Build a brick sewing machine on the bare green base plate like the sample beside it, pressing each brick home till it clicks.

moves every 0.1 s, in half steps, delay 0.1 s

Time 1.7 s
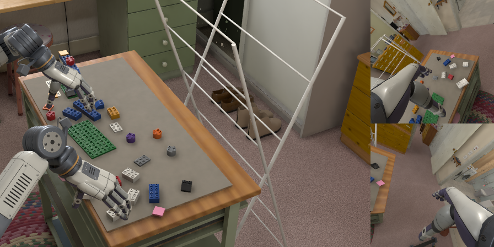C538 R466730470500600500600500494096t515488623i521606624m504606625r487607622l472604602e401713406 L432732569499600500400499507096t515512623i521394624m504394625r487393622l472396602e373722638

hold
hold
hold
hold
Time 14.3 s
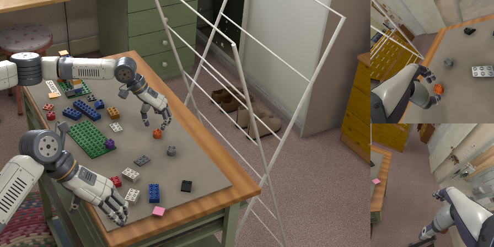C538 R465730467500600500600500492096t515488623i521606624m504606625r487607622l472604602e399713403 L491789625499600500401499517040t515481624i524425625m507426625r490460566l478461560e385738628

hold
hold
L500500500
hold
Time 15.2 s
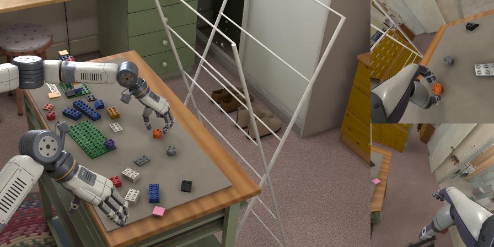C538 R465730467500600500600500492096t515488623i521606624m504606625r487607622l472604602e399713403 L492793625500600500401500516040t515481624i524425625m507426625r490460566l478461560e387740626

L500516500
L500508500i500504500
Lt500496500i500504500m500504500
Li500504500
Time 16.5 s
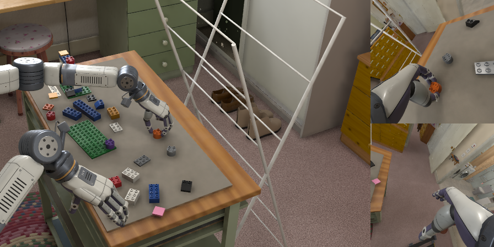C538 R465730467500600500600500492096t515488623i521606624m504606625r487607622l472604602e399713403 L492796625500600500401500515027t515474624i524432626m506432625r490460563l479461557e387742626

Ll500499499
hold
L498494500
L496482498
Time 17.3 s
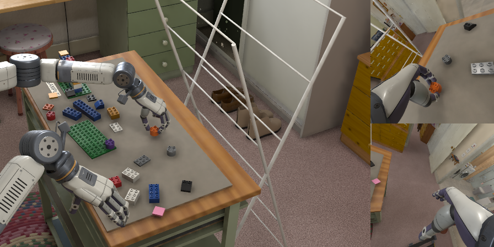C538 R466731467500600500600500492096t515488623i521606624m504606625r487607622l472604602e399713403 L488792624500600501401500515027t515474624i524433625m506432625r490459561l479460555e382740630

L390492480498496500500
L390494480498496500500
L394494480
L398496481500498502500
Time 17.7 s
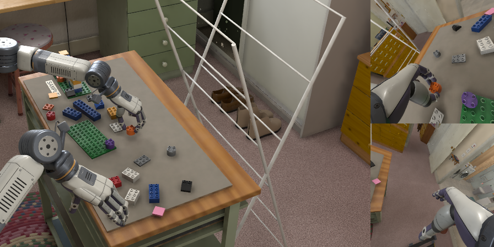C538 R465730467500600500600500492096t515488623i521606624m504606625r487607622l472604602e399713403 L464790620501600500401501512027t515474624i524433625m506432625r490459561l479460555e358729643

L409500484500498502500
L427506487
L453512492498498502500
L476518495
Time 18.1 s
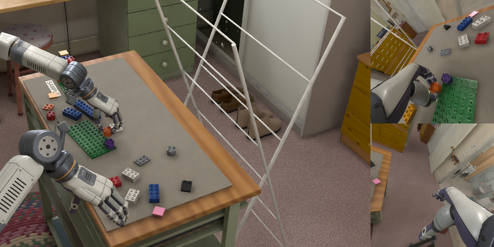C538 R465730467500600500600500492096t515488623i521606624m504606625r487607622l472604602e399713403 L447790617500600500401500511027t515474624i524433625m506432625r490459561l479460555e346720645

L492516499
L500510500
hold
hold
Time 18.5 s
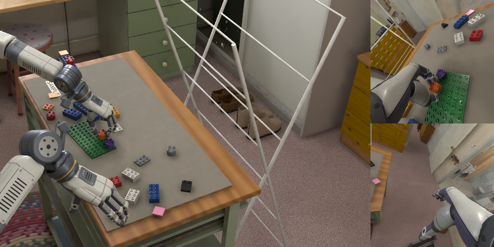C538 R465730467500600500600500492096t515488623i521606624m504606625r487607622l472604602e399713403 L445792617500600500401500511027t515474624i524433625m506432625r490459561l479460555e346720646

hold
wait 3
L500502498502500498500
L498506498
L498508500502500498500
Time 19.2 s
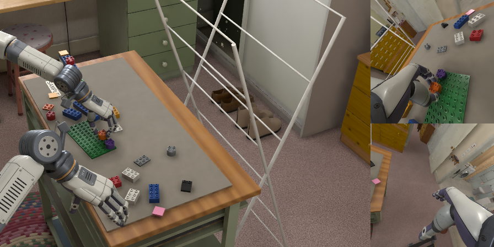C538 R465730467500600500600500492096t515488623i521606624m504606625r487607622l472604602e399713403 L445793617500600500401500510027t515474624i524433625m506432625r490459561l479460555e346720645

hold
L500506500
L500506500
L500506500
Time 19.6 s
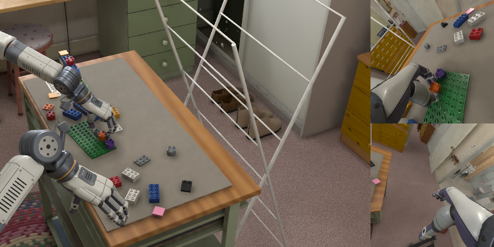C538 R465730467500600500600500492096t515488623i521606624m504606625r487607622l472604602e399713403 L445794617501600501401501511027t515474624i524433625m506432625r490459561l479460555e346720645

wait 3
Lt502496499i500502500
hold
hold
L500506500t502486497i499507499m500506499
L500510500t503472490i498514496m499513495r500500499l500500499
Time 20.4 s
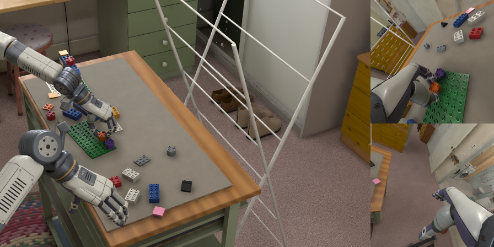C538 R465730467500600500600500492096t515488623i521606624m504606625r487607622l472604602e399713403 L445794617501600501401501510027t516474624i524433625m506433625r490459561l479460555e346720645

L500514500t505459481i497521492m499520491r500499498l500500498
L500520500t505459480i497521492r500499497l500499498
L500524500l501499498
L500526502r500499497l500499498
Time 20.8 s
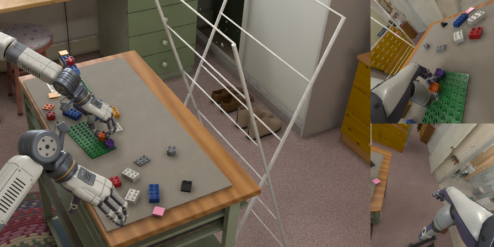C538 R465730467500600500600500492096t515488623i521606624m504606625r487607622l472604602e399713403 L445795617502600501401502510023t515472624i524434625m505434624r490458559l478459553e347721645

hold
hold
hold
hold
hold
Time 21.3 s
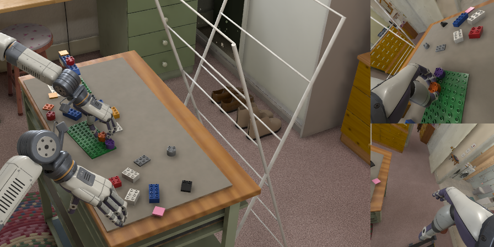C538 R465730467500600500600500492096t515488623i521606624m504606625r487607622l472604602e399713403 L445795617502600501401502510023t515472623i524434625m505434624r490457557l478458552e347721645

L502514500t502478493i499511497m500510497
L500506500t500501500i500501500m500501500
L500502500t500502500i500498500m500498500
L500498500t500503500i500496500m500496500
Lt500507500i500493500m500492500r500501502l500500501
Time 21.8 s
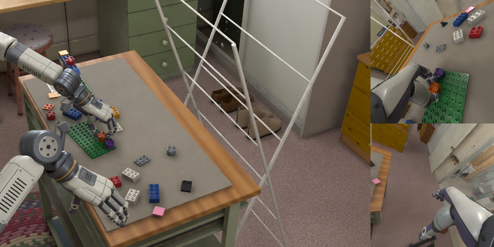C538 R466731467500600500600500492096t515488623i521606624m504606625r487607622l472604602e399713403 L445795617501600501401501510028t515475624i524432625m505432624r490457557l478458552e347721645

L500496500i500492500m501491501r500502504l501502503
L500486500t500504500i500496500m501497500r500501503l501503504
L498474504500502500500m501500500r500503504l501502505
L486460516500506500500i500501500m500502500r500501505
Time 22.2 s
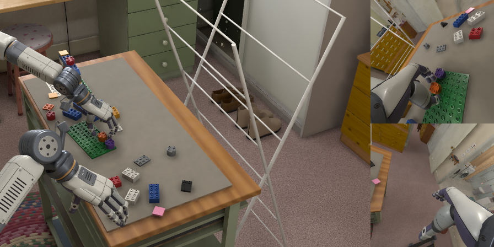C538 R465730467500600500600500492096t515488623i521606624m504606625r487607622l472604602e399713403 L445793617501600501401501511040t515481624i524426625m506425625r490459560l479461555e346720645

L470456532500512500500t500499501l500499503e459466503
L453468551500518500500m500500501r500499503l500500502e445458501
L442488561500522502500t500507500i500493500m500492500l500500502e444460499
L439500567500524502500t500517500i500483500m500482500r500500501
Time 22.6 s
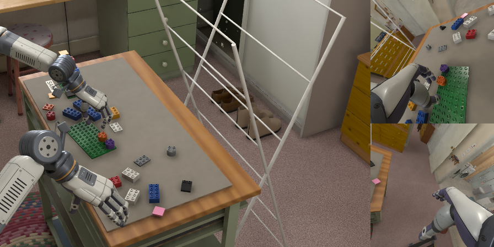C538 R465730467500600500600500492096t515488623i521606624m504606625r487607622l472604602e399713403 L438786624501600501402501520039t515480625i524426625m506426625r490460565l478461559e339714646

L441502567498524500500
L441502567498524500500r500500501
L439502565500524500500
L439502565500524502500
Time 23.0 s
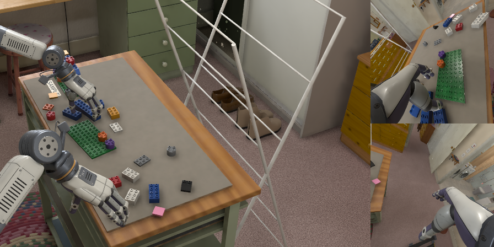C538 R465730467500600500600500492096t515488623i521606624m504606625r487607622l472604602e399713403 L426787637501600500406501535072t515497624i524410625m506409625r490460566l478461560e329708645

L442504561500524502500
L451510552500520502500
L463514540500516500500
L479518524
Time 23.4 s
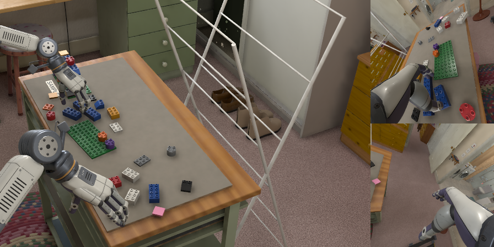C538 R465730467500600500600500492096t515488623i521606624m504606625r487607622l472604602e399713403 L414788649500600500413500550073t515497624i524410625m506409625r490460566l478461560e322709644

L491518511500504500500
hold
L500504500
hold
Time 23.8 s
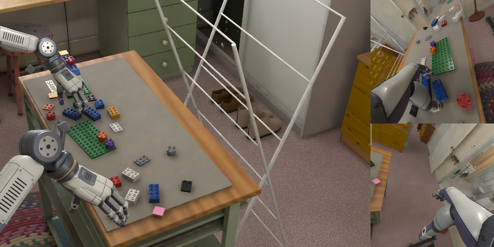C538 R465730467500600500600500492096t515488623i521606624m504606625r487607622l472604602e399713403 L413791651500600500414500551073t515497624i524410625m506409625r490460566l478461560e323710644

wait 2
L500512500
L500524500
L500528500
L502522502t500495500i500506500m500505500
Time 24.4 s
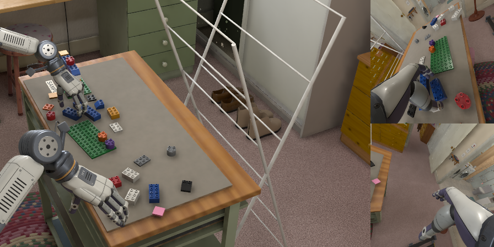C538 R465730467500600500600500492096t515488623i521606624m504606625r487607622l472604602e399713403 L413794651500600500414500551073t515497624i524410625m506409625r490460566l478461560e323710644

L500516500
L500508500t500495500i500506500m500505500
Lt500495500i500506500m500505500
L500502500i500506500m500505500
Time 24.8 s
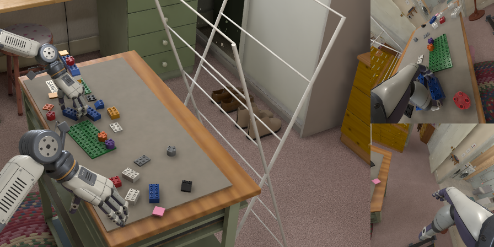C538 R465730467500600500600500492096t515488623i521606624m504606625r487607622l472604602e399713403 L413796651500600500414500551063t515493624i524415625m506414625r490460566l478461560e325711645

Lt500501500i500500501m500505500
Lt500498500i500501500m501500500
Lt500495500i499502500m501500500r500500498l501500498
Lr500500497
L500500500m500502500l501500497
Lt501495500i500503500r500500497
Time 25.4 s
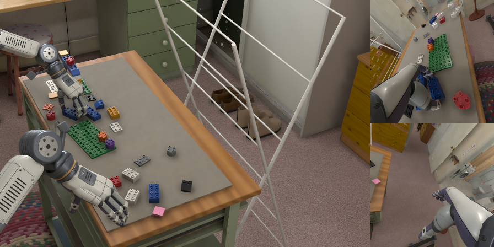C538 R465730467500600500600500492096t515488623i521606624m504606625r487607622l472604602e399713403 L413796651500600500414500551061t515492624i524417625m507416625r490460564l479461558e325711645

Lm499502500l500499498
Lr500499498
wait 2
L500488498
L505476493500502500500
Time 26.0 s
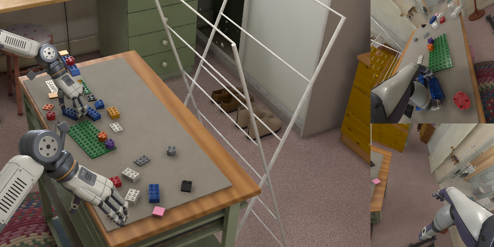C538 R465730467500600500600500492096t515488623i521606624m504606625r487607622l472604602e399713403 L413796651500600500414500551061t515492624i524417625m506416625r490459561l479460556e325711645

L518468472500506500500
L535466448500512500500
L548472425500518500500
L555478414500520500500
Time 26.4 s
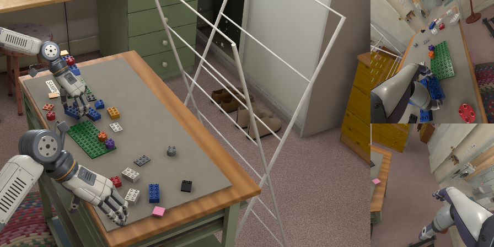C538 R465730467500600500600500492096t515488623i521606624m504606625r487607622l472604602e399713403 L419789642501600500418500557061t515492624i524417625m506416625r490459561l479460556e327711645

L558482411500522500500
L558480411500522500500
L558480411500522500500
L558482411500520500500
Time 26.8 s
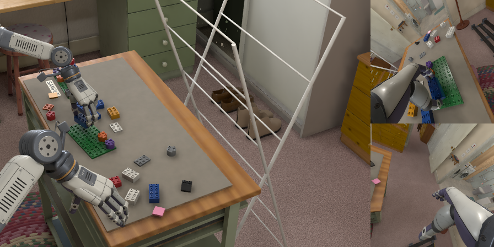C538 R465730467500600500600500492096t515488623i521606624m504606625r487607622l472604602e399713403 L429786626500600500427500568061t515492624i524417625m506416625r490459561l479460556e334714646

L555492416500518500500
L548504425498518500500
L533524450498512500500
L518540472500506500500t499495500l500500499
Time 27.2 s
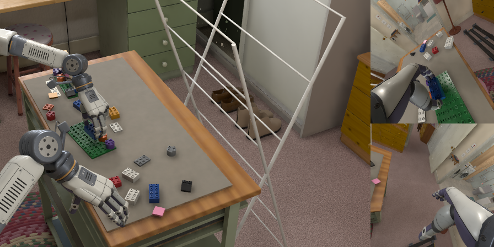C538 R465730467500600500600500492096t515488623i521606624m504606625r487607622l472604602e399713403 L440786609500600500436500577061t515492624i524417625m506416625r490459561l479460556e349722645

L505538491
L500526498500502498500
L500514500
hold
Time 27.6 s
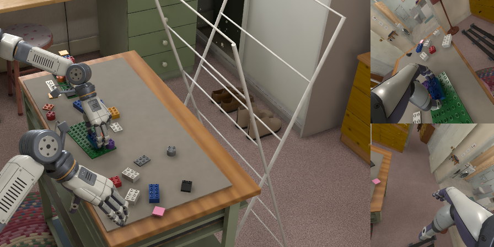C538 R465730467500600500600500492096t515488623i521606624m504606625r487607622l472604602e399713403 L441792608500600500437500578060t514492624i524417625m506416625r490459561l479460555e351723645

hold
hold
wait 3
L500502500
L502504502502498500500
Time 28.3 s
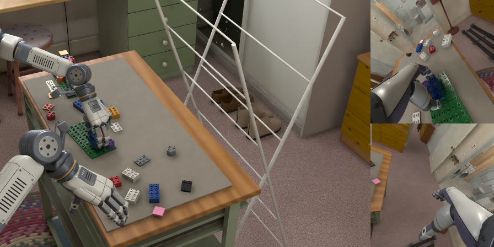C538 R465730467500600500600500492096t515488623i521606624m504606625r487607622l472604602e399713403 L441792608501600500437500578060t514492624i524417625m506416625r490459561l479460555e351723645

L502504502
L502504502t501495500
hold
L500504500
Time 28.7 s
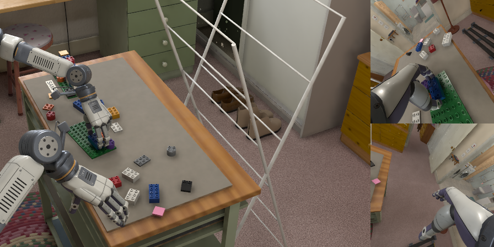C538 R465730467500600500600500492096t515488623i521606624m504606625r487607622l472604602e399713403 L441793608501600501437500577060t514492624i524417625m506416625r490459561l479460555e351724645

L500506500
L500508500
hold
hold
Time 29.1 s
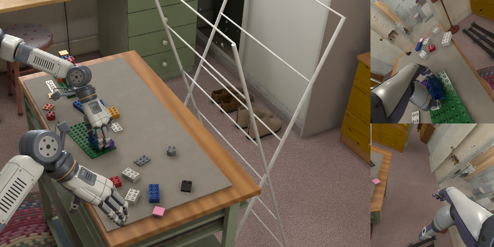C538 R465730467500600500600500492096t515488623i521606624m504606625r487607622l472604602e399713403 L441794608501600501437500577060t515492624i524417625m506416625r490459561l479460555e352724645

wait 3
L500506500t502485499i500508500m500507499
L500510500t503469495i499516498m500514497r499500499
L500518500t505454488i498523496m500522494r499499498l500499499
L500524500t505454487i498523496r500500497l500499498
L500530500t505452486i498524495m499523494r500499497
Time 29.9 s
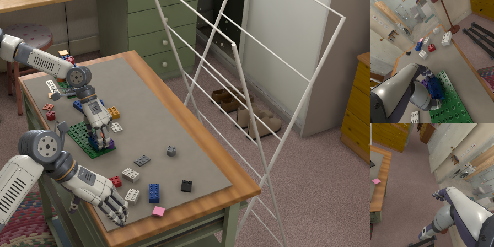C538 R465730467500600500600500492096t515488623i521606624m504606625r487607622l472604602e399713403 L441795608501600501437500577057t515491624i524418625m506418625r490459560l478460554e352724645

L500534500t504453486i498525495l500499498
L500534500r500499498l500499498
hold
hold
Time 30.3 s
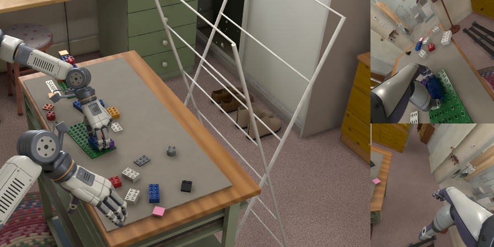C538 R465730466500600500600500492096t515488623i521606624m504606625r487607622l472604602e399713403 L442796608502600501436500577057t514491624i524419625m506419624r490458557l478458552e352724645

hold
L500528502
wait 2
L500516502t502474497i499512499m500511498
L500504502t499500500i500501500m500501500
L500500502t500502500i500498500m500498500
L500498502t500504500i500496500m500496500
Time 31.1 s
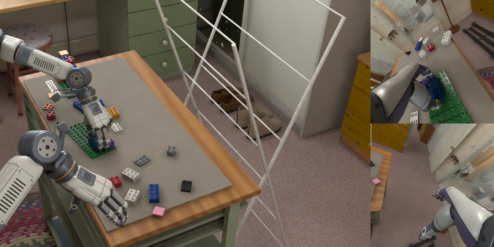C538 R465731467500600500600500492096t515488623i521606624m504606625r487607622l472604602e399713403 L442795608500600501437500577061t514493624i524418625m506417624r490458556l478458551e352724645

L498496502t500509499i500491500m500490500r500501502l500501501
L500494500t500506500i499490500m500489501r500501504l501502505
L500486498t501502500i499495500m500495500l500501503
L506474497t501498500i499500500m500501500r500501506l501502505
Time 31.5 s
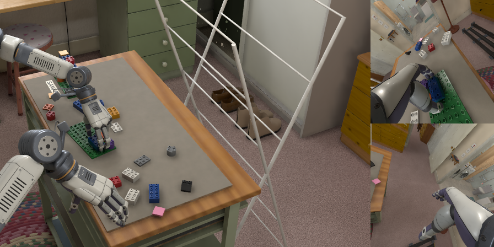C538 R465730467500600500600500492096t515488623i521606624m504606625r487607622l472604602e399713403 L441795608500600501437500577077t514500624i524408625m506407625r490459559l478460554e352724645

L524460485500494500500t501497500i500502500m500503500l500501504
L546456472500486500500r500501505
L570470456500480500500r500500502l500500502
L587488447500476500500t500492500i500507500m500506500r500500502
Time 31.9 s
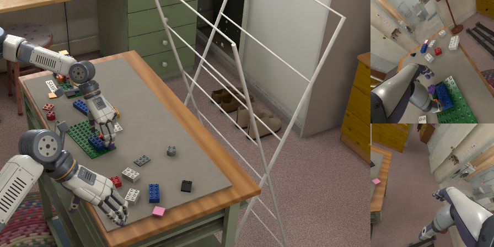C538 R465730467500600500600500492096t515488623i521606624m504606625r487607622l472604602e399713403 L447787605501600501432500574072t515497624i524410625m506410625r490460565l478461558e354725644

L598500440498474500500t500486500i500513500m500512500l501500501e582530470
L598502440500474500500t500486500i500513500m500512500e589522463
L596500442500474498500t500496500i500502500m500501500
L594500441500474498500t501483498i499508499m500507498r500500498l500500499
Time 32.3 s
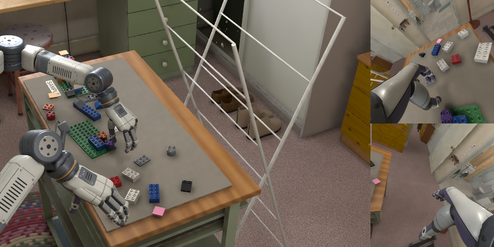C538 R465730467500600500600500492096t515488623i521606624m504606625r487607622l472604602e399713404 L469787592500600500419500559047t515484624i524422625m506421625r490460566l479461559e375731636

L594502441500472498500t500498500i500503500m500504500r499500500l500501500
L594504441500474500500l500500501
L594504441500474500500t500494499i500504500m500503500r500499500l501500500
L594502441500474500500t499502500i500499500m500500501r501500500l500499500
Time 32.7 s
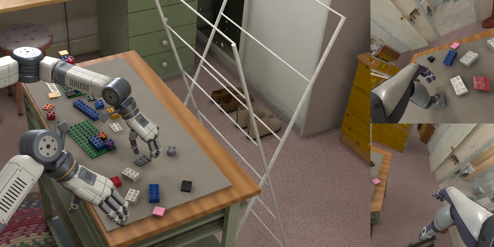C538 R465730467500600500600500492096t515488623i521606624m504606625r487607622l472604602e399713404 L486787582500600500411500545040t515480624i523425625m506425625r490460566l479461560e387734628

L594502441502472498500i500499500e579498417
L594502443502474498500t499506501
L592502445500474498500t500503501r499500500
L585504448500476500500l500501500
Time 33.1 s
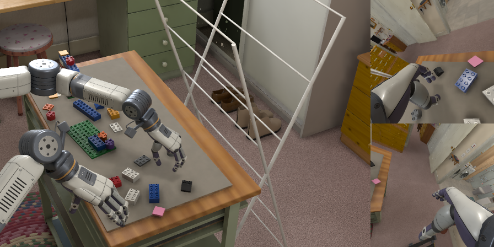C538 R465730467500600500600500492096t515488623i521606624m504606625r487607622l472604602e399713403 L505787570500600500404500528041t515481624i523425625m506424626r491460566l479460559e404735611

L570508458500480498500
L552514468500486498500
L530520484502492498500
L511518493
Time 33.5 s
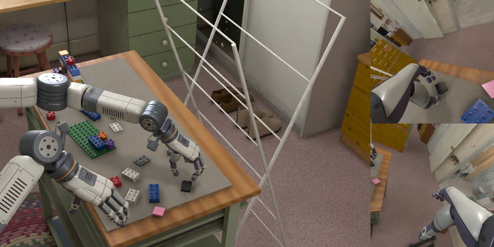C538 R465730467500600500600500492096t515488623i521606624m504606625r487607622l472604602e399713403 L518789562500600500401500516042t515482624i523425625m506424626r490460566l478461559e414735592

L502514500
L500506502
hold
hold
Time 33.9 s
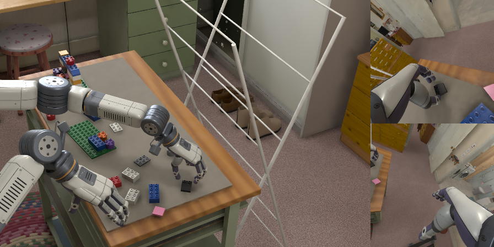C538 R465730467500600500600500492096t515488623i521606624m504606625r487607622l472604602e399713403 L518791562500600501401500515042t515482624i523425625m506424626r490460566l478461559e415736588

hold
L500514500
L498524500
L498528500
L500522500500502500500t500495500i500504500m500506499
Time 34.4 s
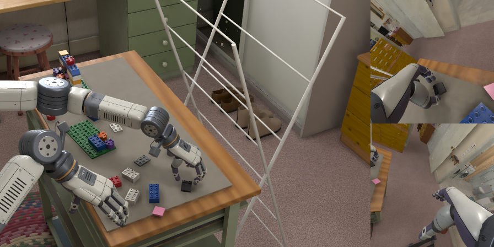C538 R465730467500600500600500492096t515488623i521606624m504606625r487607622l472604602e399713403 L518794562500600501401500515042t515482624i523425625m506424626r490460566l478461559e415738588

L500516500
Lt500495500i500504500m500506500
L500504500t500495500i500504500m500505500
Lt500496500i500504500m500505500
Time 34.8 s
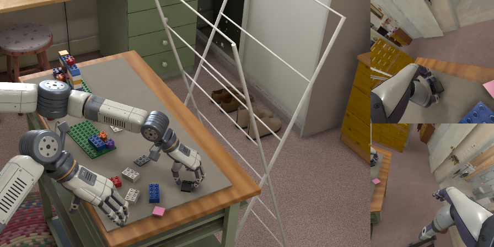C538 R465730467500600500600500492096t515488623i521606624m504606625r487607622l472604602e399713403 L518797562500600501401500516032t515477624i523429625m506430625r490460566l478461559e415739587

Lt500501500i500504500m500501500
Lt500499499i500499500
Lt500494499i500501500m500503499r500500499l501499499
Lr500500497l501499498
Ll501500497
Lt501495499r500500497l500500497
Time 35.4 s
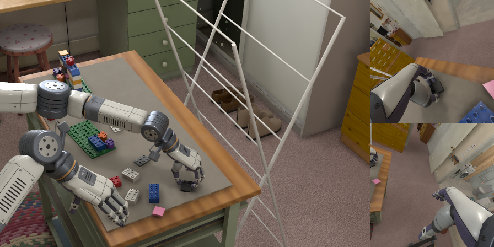C538 R465730467500600500600500492096t515488623i521606624m504606625r487607622l472604602e399713403 L518797562500600501401500516029t515475624i524431625m506432626r490460565l479460559e415739587

Lr500499498
Lr500499498
hold
hold
L498486502
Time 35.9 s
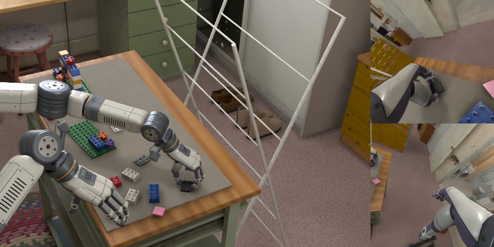C538 R465730467500600500600500492096t515488623i521606624m504606625r487607622l472604602e399713403 L518797562500600501401500516028t515475624i524431625m506432626r490459561l478460556e415739587

L493472505500504500500
L479468520498516500500
L461476533498528500500
L450486546500538500500e464498578
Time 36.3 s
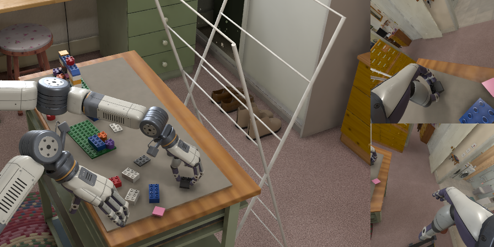C538 R465730467500600500600500492096t515488623i521606624m504606625r487607622l472604602e399713403 L515792564500600500403500523028t516475624i524431626m506432626r490459561l478460556e412738596

L446492548500542500500
L446494548500542500500
L446494546500540502500t499496499l500499499
L444494547500542502500
